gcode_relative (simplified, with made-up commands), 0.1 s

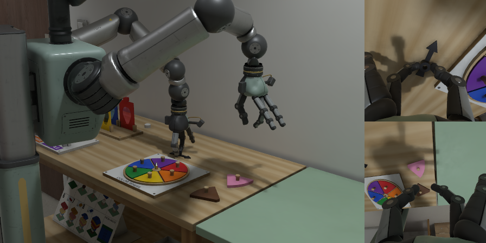R 562 -250 218, 0 0 -100, 21 -98 0, 24, tips 0 -21 144, 23 103 129, 0 20 147, -23 103 129. L 504 101 19, -1 0 -100, -77 -64 1, 19, tips 0 18 145, 23 -102 130, 0 -18 147, -23 -102 130. Base. Camera -364 -1404 664, 48 82 -29, 86 -51 0

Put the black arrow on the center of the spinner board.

T1 G91 G1 X0.0 Y0.0 Z0.0 A0.0 B0.0 C0.0 S24.1
T2 G91 G1 X-3.3 Y-2.8 Z13.9 A0.0 B0.1 C1.0 S3.3
T2 M100 (ring) 0.0 1.3 1.2
